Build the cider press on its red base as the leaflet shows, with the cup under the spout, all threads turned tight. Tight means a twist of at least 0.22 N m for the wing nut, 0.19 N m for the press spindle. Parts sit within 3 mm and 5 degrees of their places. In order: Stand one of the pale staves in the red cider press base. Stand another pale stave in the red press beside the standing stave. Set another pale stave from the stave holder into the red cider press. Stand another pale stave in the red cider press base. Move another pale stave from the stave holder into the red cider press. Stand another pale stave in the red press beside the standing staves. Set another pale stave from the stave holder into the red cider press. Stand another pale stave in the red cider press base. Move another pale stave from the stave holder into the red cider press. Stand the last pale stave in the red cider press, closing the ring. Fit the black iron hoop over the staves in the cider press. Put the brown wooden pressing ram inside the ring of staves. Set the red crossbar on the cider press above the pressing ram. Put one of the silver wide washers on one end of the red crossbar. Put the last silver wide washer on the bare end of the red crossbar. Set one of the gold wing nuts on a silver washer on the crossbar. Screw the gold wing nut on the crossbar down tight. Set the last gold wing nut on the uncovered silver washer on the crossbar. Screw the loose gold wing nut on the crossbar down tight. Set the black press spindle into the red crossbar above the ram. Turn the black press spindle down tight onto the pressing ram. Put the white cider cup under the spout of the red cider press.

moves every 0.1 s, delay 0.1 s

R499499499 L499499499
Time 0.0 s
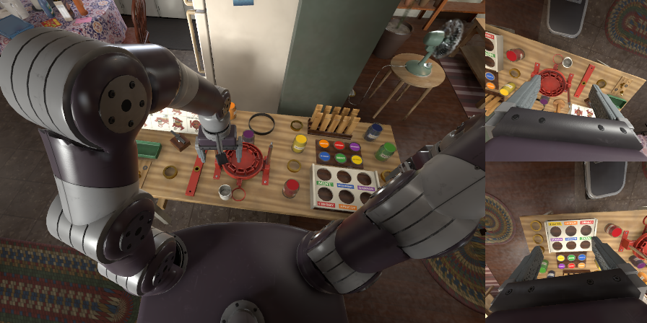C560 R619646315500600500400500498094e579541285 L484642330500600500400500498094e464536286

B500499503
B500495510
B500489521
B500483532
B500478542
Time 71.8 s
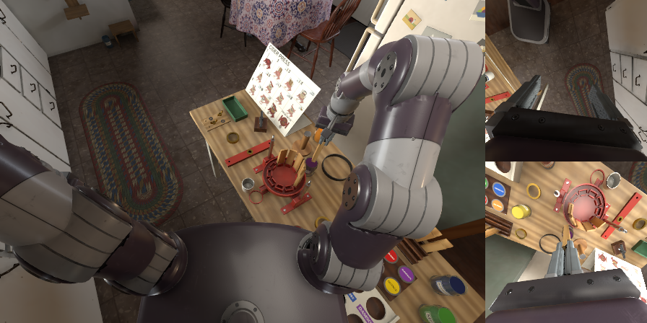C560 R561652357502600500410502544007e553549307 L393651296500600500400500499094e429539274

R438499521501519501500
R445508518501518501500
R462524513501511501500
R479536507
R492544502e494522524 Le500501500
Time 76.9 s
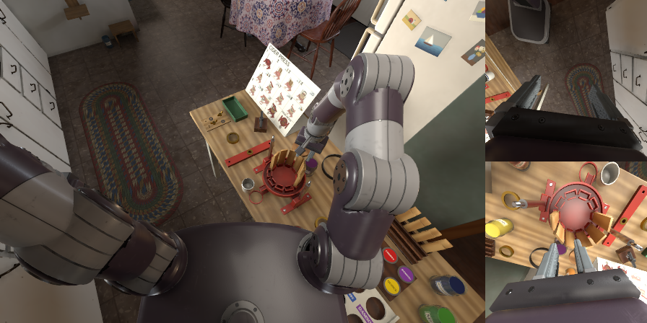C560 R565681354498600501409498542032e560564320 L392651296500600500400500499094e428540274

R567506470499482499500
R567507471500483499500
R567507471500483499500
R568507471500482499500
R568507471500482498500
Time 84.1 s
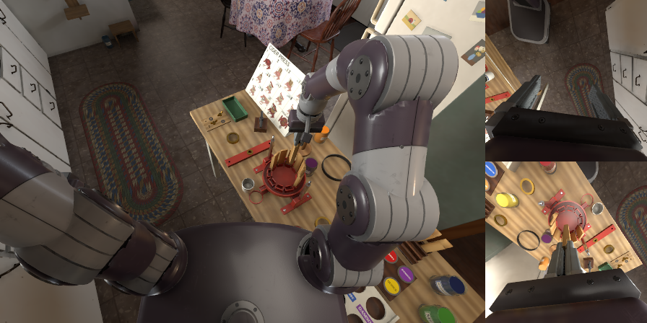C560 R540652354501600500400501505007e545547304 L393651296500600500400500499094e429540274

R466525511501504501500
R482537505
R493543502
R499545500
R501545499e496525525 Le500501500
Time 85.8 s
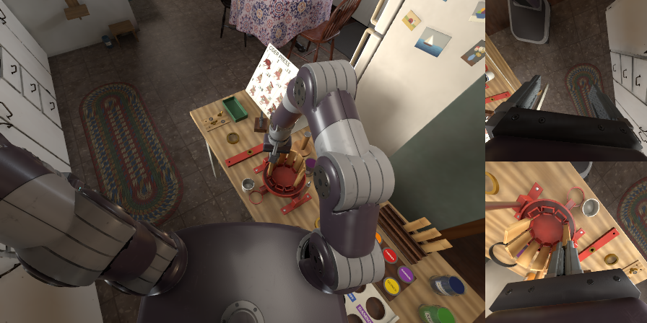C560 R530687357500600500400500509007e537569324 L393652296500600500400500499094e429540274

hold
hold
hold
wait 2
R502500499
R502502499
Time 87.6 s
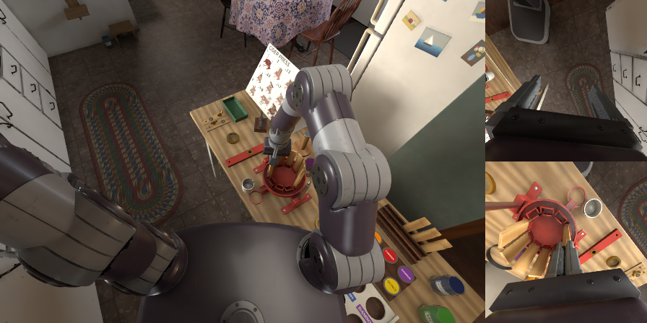C560 R530693357500600500400500509007e537574327 L393652296500600500400500499094e429540274

R501506499
hold
hold
R501497499
R501488499
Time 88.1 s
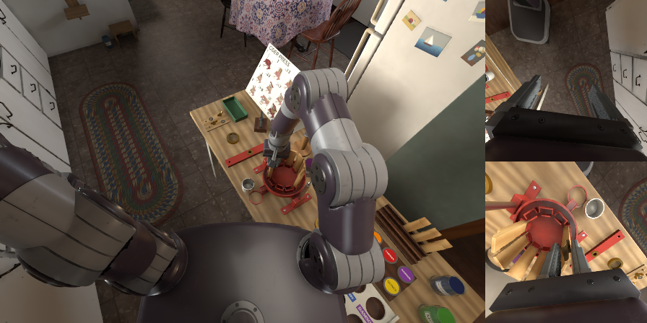C560 R530695357500600500400500509024e537575327 L393652296500600500400500499094e429540274

R501476499500500500508
R504465498
R510461497
R530475491500497500500
R551494485500493500500
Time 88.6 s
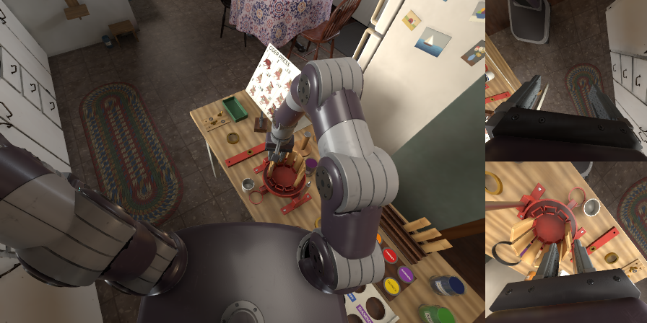C560 R533681357500600501400500508032e541563320 L393652296500600500400500499094e429540274

R565507482499491500500
R569511481499491500500
R570512479500492500500
R569512479500492499500
R569511479500491499500
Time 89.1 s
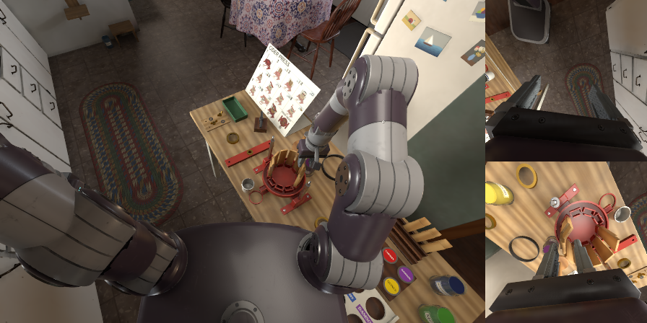C560 R566685348499600500400499493032e564565319 L392652296500600500400500499094e429540274

R569511479500491499500
R569512479500491499500
R570512479500491499500
R570512479500491499500
R570512479500492498500
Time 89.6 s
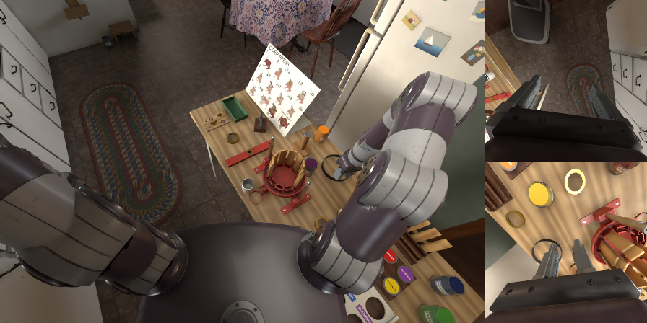C560 R601691339498600500403498477032e588572313 L392652296500600500400500499094e429540274

R569512479499492498500
R568512479499491498500
R568512479500491499500
R568512480500491499500
R567512480500492499500
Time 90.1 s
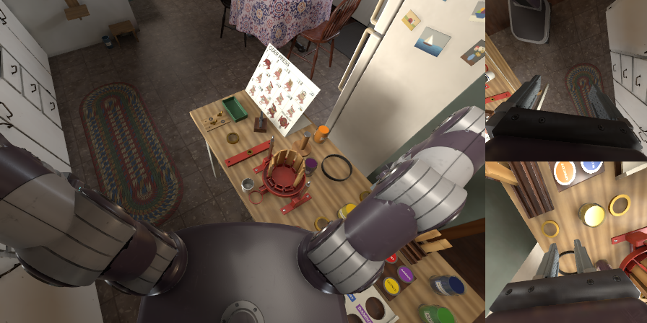C560 R637697330498600500407499463032e607586303 L392652296500600500400500499094e428540274

R561511481500492498500
R547508485500494498500
R531505490500496499500
R516502495
hold
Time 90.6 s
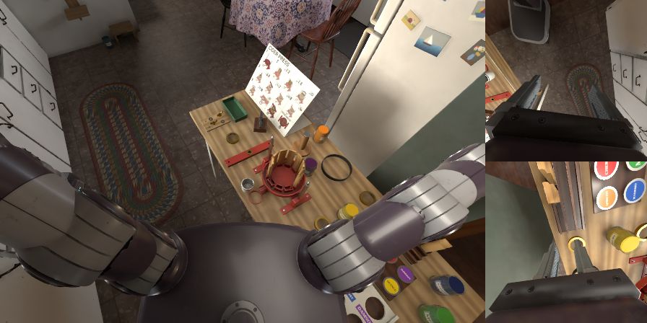C560 R661701323498600500412499453032e616599298 L392652296500600500400500499094e428540274

hold
hold
hold
hold
R498499500
hold
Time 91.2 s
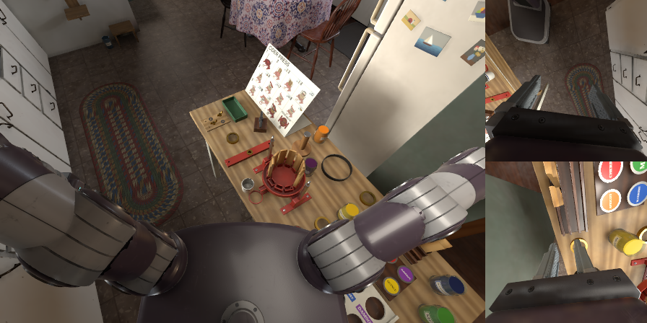C560 R662702323499600500412499453032e616599298 L392652296500600500400500499094e428540274

hold
hold
B496498500
B485492500
B471484500
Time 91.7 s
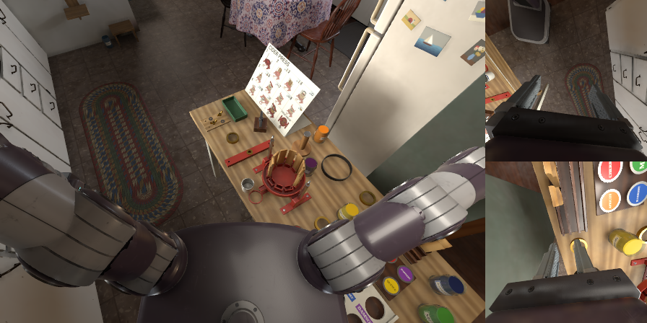C560 R662701322500600499412499453032e617599296 L393652295500600499400500499094e429540272

B461479501
R503500493501500500500 B460478501
B467482500
B480490500
hold
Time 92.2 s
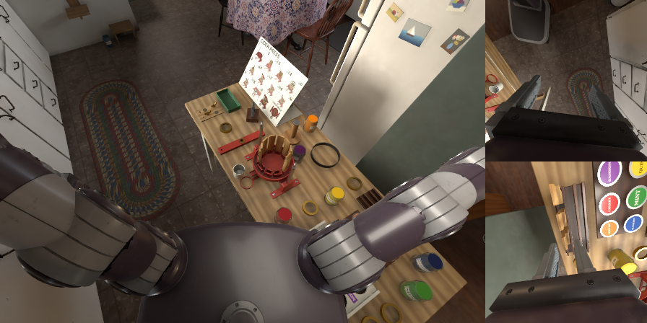C559 R660702325499600501412500453032e614599302 L391651298499600501400499499094e426540279

hold
hold
hold
hold
hold
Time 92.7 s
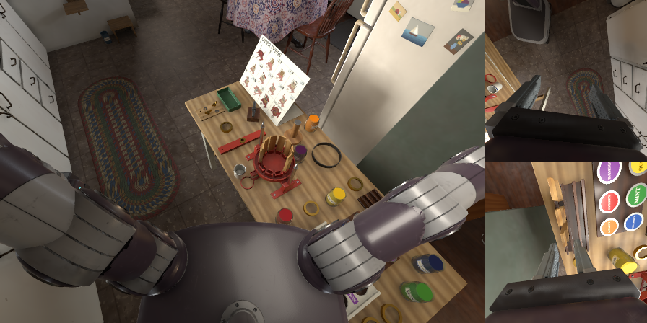C560 R662702323500600500412500453032e617599297 L392652296500600500400500499094e429540274

hold
hold
hold
hold
R501495499
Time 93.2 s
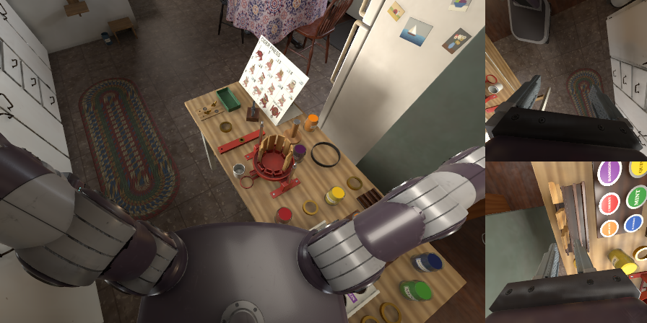C560 R662702323500600500412500453032e616599297 L392652296500600500400500499094e429540274

R503493499
R502496499
R500502499
R499503500
hold
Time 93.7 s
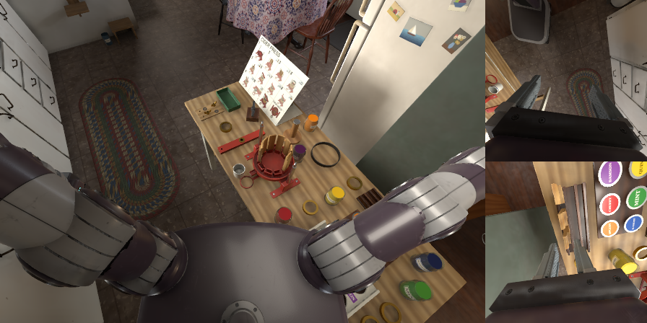C560 R662701323500600500412500453032e616599298 L392652296500600500400500499094e428540274

hold
hold
hold
hold
hold
R499499499
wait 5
R500508499
R499517498500499500500
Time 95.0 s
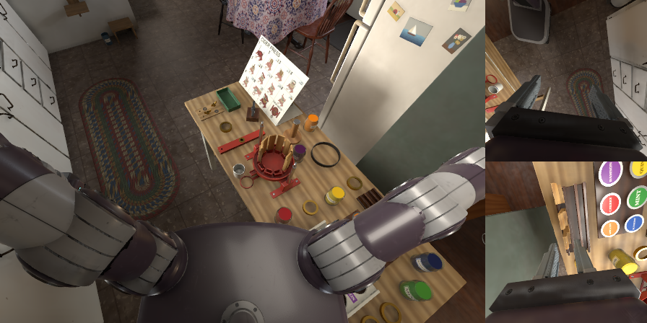C560 R662702324500600500412500453032e617600298 L392652296500600500400500499094e428540274

R499521498
R499518499
R499511500
hold
hold
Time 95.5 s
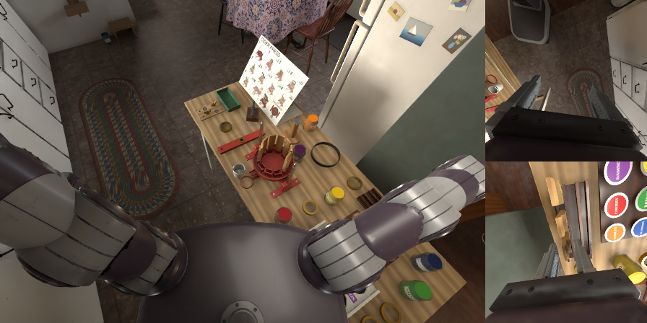C560 R662710323499600500412499452032e617607298 L392652296500600500400500499094e428540274

R499498499500500499468
R500499499
hold
hold
hold
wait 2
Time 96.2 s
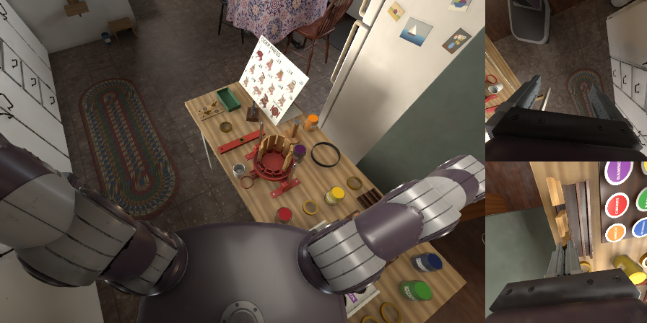C560 R662710323500600500412500452007e617607298 L392652296500600500400500499094e428540274

R499488499
R499474499
R500456500
R499444500
R499434499
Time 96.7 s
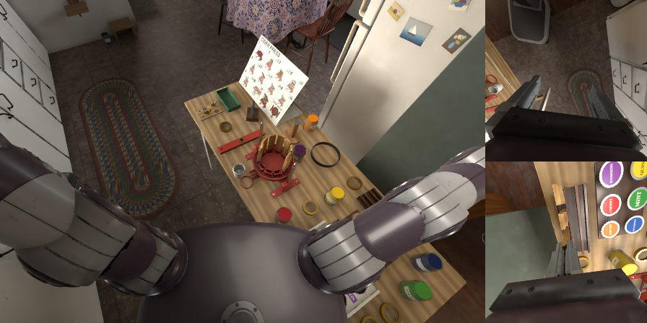C560 R662695323501600500412501452007e615593297 L392652296500600500400500499094e428540274

R496430499
R486432503
R472440509
R454458515
R439474520
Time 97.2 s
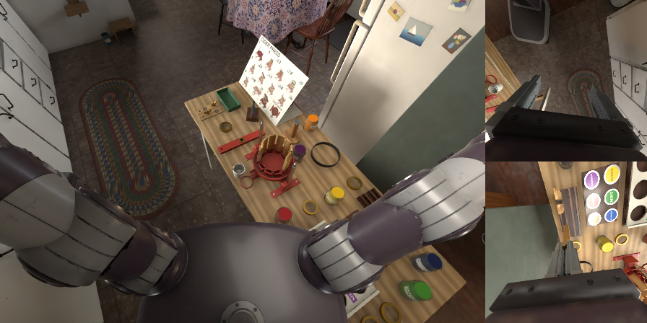C560 R652664327501600500412501452007e603568296 L392652296500600500400500499094e428540275

R432484521500499501500
R431487521
R431488522
R432488522
R432488521500499502500
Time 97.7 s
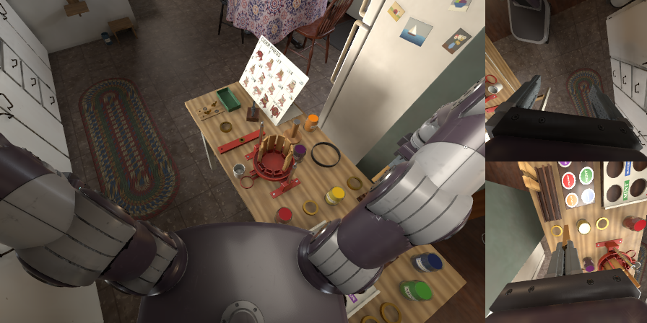C560 R617658337502600500413501451007e583553299 L392652296500600500400500499094e429540274

R432488521
R431488521
R431488522
R432488522
R432489522500499501500
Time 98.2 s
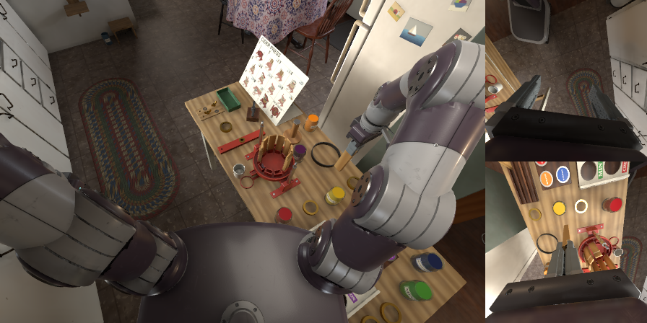C560 R582652348501600500413501451007e564547301 L392652296500600500400500499094e429540274

R432489521
R432488521
R432488521
R432489522501499502500
R432490522
